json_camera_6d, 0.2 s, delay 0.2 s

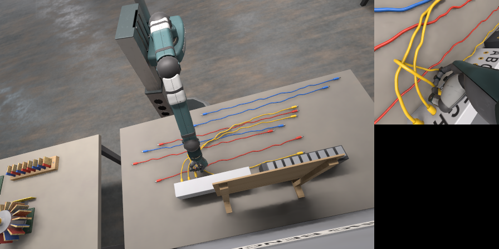R 43 261 1154, -37 79 50, 89 15 42, 0, tips 18 35 107, 23 51 108, 7 45 63. Base. Camera 2004, -18 -42 -89
{"arm": {"position": [0.043, 0.261, 1.154], "rotation": [-0.255, -0.597, 0.761, 0.895, 0.152, 0.419], "gripper": 0.000, "thumb": [0.018, 0.035, 0.107], "index": [0.023, 0.051, 0.108], "middle": [0.007, 0.045, 0.063]}, "base": [0.000, 0.000, 0.000]}

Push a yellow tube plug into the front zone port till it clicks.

{"arm": {"position": [0.045, 0.267, 1.151], "rotation": [-0.252, -0.591, 0.766, 0.896, 0.156, 0.416], "gripper": 0.000, "thumb": [0.018, 0.043, 0.103], "index": [0.020, 0.044, 0.104], "middle": [0.007, 0.045, 0.063]}, "base": [0.000, 0.000, 0.000]}
